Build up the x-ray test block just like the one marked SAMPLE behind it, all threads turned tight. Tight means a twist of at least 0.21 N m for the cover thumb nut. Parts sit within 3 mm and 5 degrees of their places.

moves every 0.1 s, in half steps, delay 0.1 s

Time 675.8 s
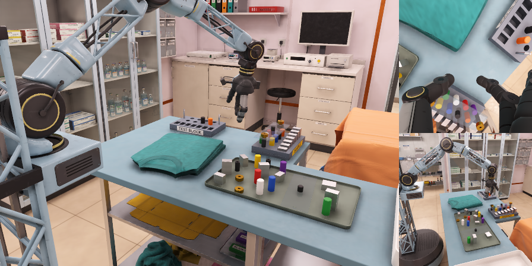C520 R546601574488599510498490599047t500464676i530625657m500534678r470624657e463483515

R578498386501514506500e555510450
R578500386501514506500e555514450
R578502384499516508500
R578500384499516508500
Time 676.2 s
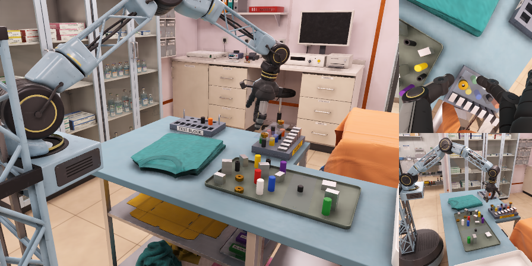C520 R561602551484598512508489599047t500464676i530625657m500534678r470624657e474485505

R578500384499514508500
R578500386499514506500
R578500386499514506500
R578500386499516508500e560550445
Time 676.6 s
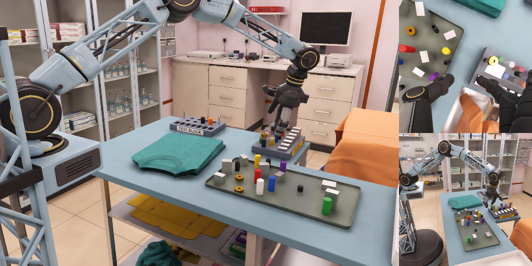C520 R577601527480597513519490598047t500464676i530625657m500534678r470624657e486491493

R578500384499514508500
R578502384499514508500
R578502384499514506500
R576502386499514506500
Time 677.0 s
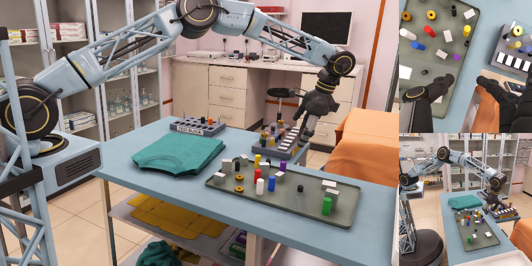C520 R593602504476596515529492595047t500464676i530625657m500534678r470624657e499502481

R565510404499512506500
R554518422499512506500
R546524436499510504500
R533548452499508504500
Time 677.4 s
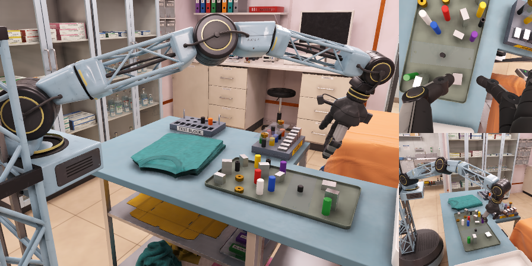C520 R606603484472595517538495592047t500464676i530625657m500534678r470624657e511520466

R520576472
R509582492500502502500
R502562502
R500534500
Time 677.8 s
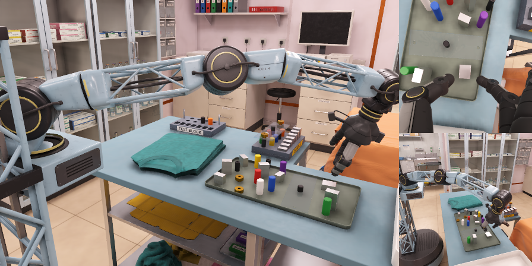C520 R611616477471594517541496591047t500464676i530625657m500534678r470624657e516538458

hold
hold
hold
hold
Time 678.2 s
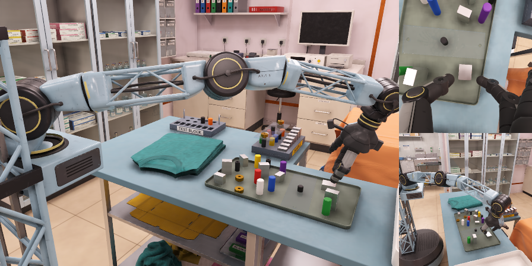C520 R611620477471594517541496591047t500464676i530625657m500534678r470624657e516540458

R500520502500506500500
R500538502498510500500
R500548502
R500540500
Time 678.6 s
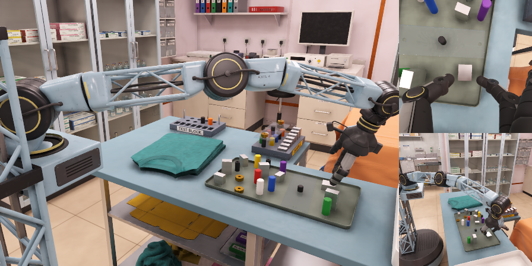C520 R611625477471594518545497589047t500464676i530625657m500534678r470624657e516542458

R500532500
R500524500
hold
hold
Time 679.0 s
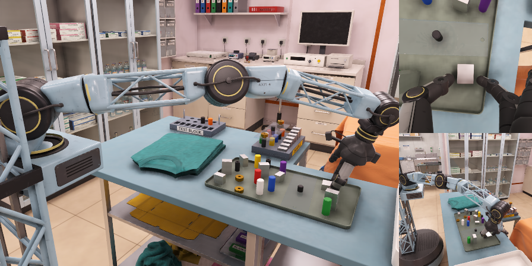C520 R611631477471594518545497589047t500464676i530625657m500534678r470624657e517545458

R500502500
hold
hold
Rt500503500m500496500
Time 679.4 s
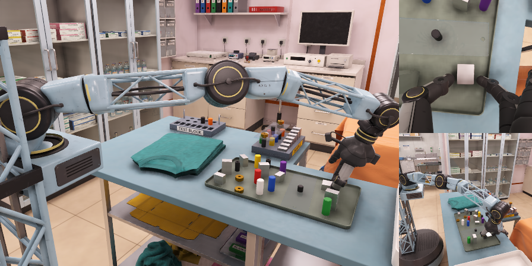C520 R611631477471594518545497589047t500464676i530625657m500534678r470624657e517545458

Rt500505500m500495500
Rm500495500
Rt500505500m500495500
Rt500505500m500495500
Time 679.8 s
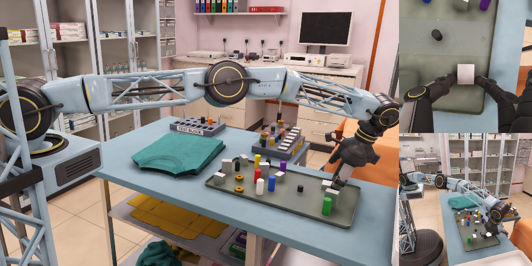C520 R611631477471594517545497589039t500467676i530625657m500529678r470624657e517545458

Rm500495500
Rt500505500m500495500
Rt500503499i500499501m500495498r500499501
Rt500508497i500495504m500487495r500496504
Rt500513496i500493506m500479492r500493506
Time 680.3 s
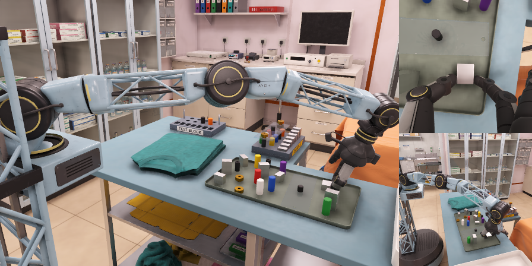C520 R611631477471594517545497589032t500470676i530624657m500526679r470624657e517545458

R500486502t500514495i500493506m500479492r500492506
R498458500t500514496i500492506r500492506
R498420500i500492506r500492506
R498384500t500513497i500492506m500481494r500492505
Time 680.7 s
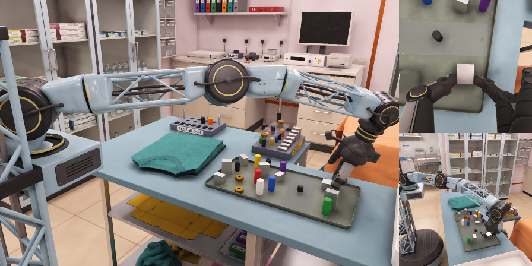C520 R611629477471594518545497589030t500471675i530616664m500525677r470616664e517543458

R500380502493504497500t500514496i500492505m500479493r500492505e482430523
R498400502480512491500i500493504r500492505e468408554
R495428507469520483500r500492505
R495452507460524476500i500494503r500492505e443390586
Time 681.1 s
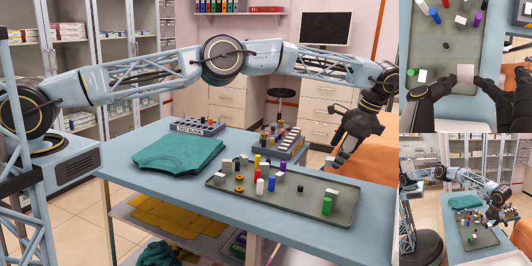C520 R611607477475596514549500587030t500471675i530606671m500525678r470606670e513527463

R495466505453526471500i500494503r500492504e439398583
R497476509447530464500i500494503e435408582
R500478512444532457500i500495502e431422584
R503488516443530453500i500496502r500498501e437446583
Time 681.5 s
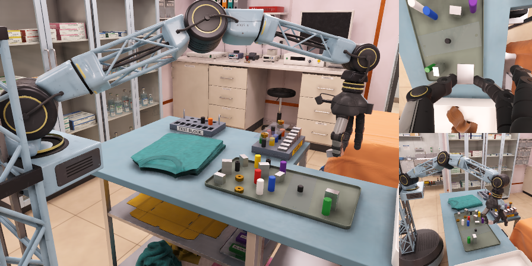C520 R611599477494599487566514574030t500471675i530600674m500525678r470597675e502507479

R505504515447524452500e449476583
R507520515451520451500e454502589
R504528512453518451500e455526597
R500532510455516449500e456552613
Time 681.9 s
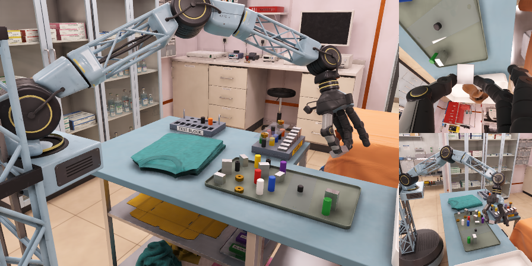C520 R613599479519586452583513555030t500471675i530596676m500525678r470595676e491501495

R499540506455512449500
R497546507457510448500e457602619
R497564507467506461500e477602583
R499588504e499592545
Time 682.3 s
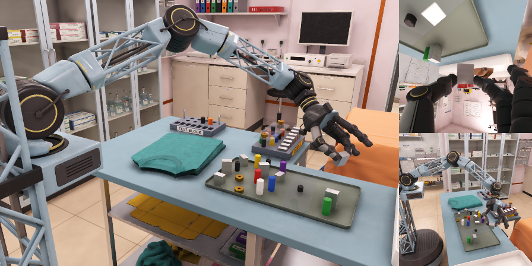C520 R613605480538558428589497545030t500471675i530596676m500525678r470595676e483514517

R500592498493500495500e513574516
R500574500
R500542502
R500518500
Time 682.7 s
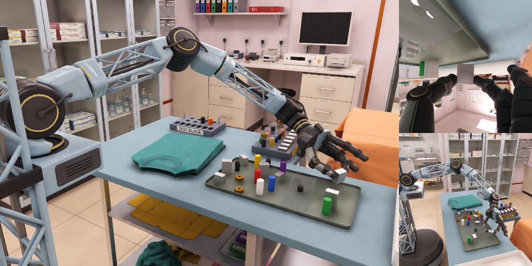C520 R613621480542548423590493544030t500471675i530596676m500525678r470595676e484529523

hold
hold
hold
R502500502492498501500
R504502501484498503500
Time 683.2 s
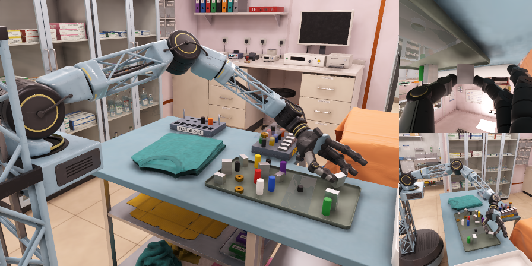C520 R613623480542549423589493544030t500471675i530596676m500525678r470595676e484531523

R507504503478498504500
R507502503480500503500
R504500501486500502500
hold
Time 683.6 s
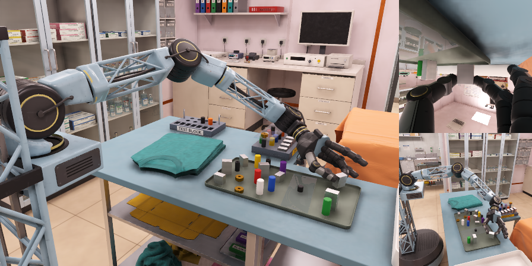C520 R614623480542540418589500546030t500471675i530596676m500525678r470595676e485539524

hold
hold
hold
R500504500502500502500
R500508500505500503500
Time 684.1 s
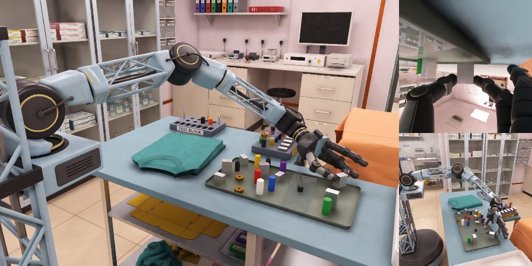C520 R614623480542538417589502546030t500471675i530596676m500525678r470595676e485540524

R500512500507500503500
R500510500
R498506500502500502500
hold
